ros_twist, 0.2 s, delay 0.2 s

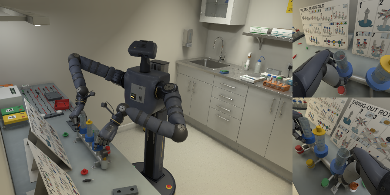R 506 -91 105, -5 40 -92, 99 13 0, 32, tips 15 15 124, 16 80 126, 6 45 63, -10 42 56, -22 41 51. L 560 116 105, 15 -38 -91, -94 -35 0, 32, tips 14 -15 124, 15 -79 125, 7 -45 63, -10 -42 56, -22 -42 51. Base. Camera 1217 928 793, -73 -57 -38, -63 78 4

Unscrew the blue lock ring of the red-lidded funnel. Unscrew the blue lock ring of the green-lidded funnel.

right_twist: {linear: {x: -0.005, y: 0.000, z: -0.001}, angular: {x: -0.03, y: 0.00, z: -0.16}}
right_gripper: {position: 0.034}
right_thumb: {thumb_x: -0.001, thumb_y: -0.050, thumb_z: 0.003}
right_index: {index_x: -0.004, index_y: 0.063, index_z: 0.005}
right_middle: {middle_x: 0.000, middle_y: 0.000, middle_z: 0.000}
right_ring: {ring_x: 0.000, ring_y: 0.000, ring_z: 0.000}
right_little: {little_x: -0.002, little_y: -0.005, little_z: 0.000}
left_twist: {linear: {x: 0.000, y: 0.000, z: 0.000}, angular: {x: -0.01, y: 0.01, z: -0.15}}
left_gripper: {position: 0.033}
left_thumb: {thumb_x: -0.006, thumb_y: 0.055, thumb_z: 0.005}
left_index: {index_x: -0.006, index_y: -0.056, index_z: 0.005}
left_middle: {middle_x: 0.000, middle_y: 0.000, middle_z: 0.000}
left_ring: {ring_x: 0.001, ring_y: 0.006, ring_z: 0.006}
left_little: {little_x: 0.000, little_y: 0.000, little_z: 0.000}
cmd_vel: {linear: {x: 0.000, y: 0.000}, angular: {z: 0.00}}
